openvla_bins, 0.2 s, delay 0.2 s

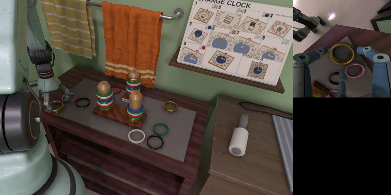R -444 22 885, -8 78 62, -5 -62 78, 84, tips 0 -50 146, 43 25 147, -43 25 146. Base. Camera 1411, 8 -78 -62

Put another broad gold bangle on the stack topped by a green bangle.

128 131 131 128 128 128 127 128 130 128 127 127 128 129 127 128 128 128 128
